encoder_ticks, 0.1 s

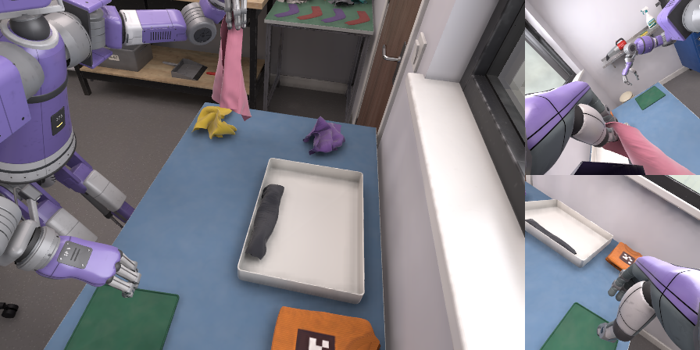R joints 10 62 31 124 74 -77 12, 408 -356 202, -3 14 -99, 99 17 0, 46, tips 15 16 125, 21 77 126, 4 77 125, -12 78 122. L joints 100 43 -15 84 110 -114 -33, 461 236 453, 2 -26 -97, -9 96 -26, 0, tips 12 -46 124, 22 -51 126, 1 -51 125, -12 -47 122. Torso joints 432. Base. Camera 725 -596 762, -15 71 -69, 97 23 3
2161,2757,2396,3457,2894,1176,2188,46,15,16,125,21,77,126,4,77,125,-12,78,122,3180,2536,1882,3003,3301,752,1673,0,12,-46,124,22,-51,126,1,-51,125,-12,-47,122,432,0,0,2048

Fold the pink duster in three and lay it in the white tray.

2161,2757,2396,3457,2894,1176,2188,46,15,16,125,21,76,126,4,78,125,-13,78,122,3181,2536,1882,3003,3302,752,1673,1,20,-82,102,18,-27,113,5,-40,119,-12,-48,122,432,0,0,2048
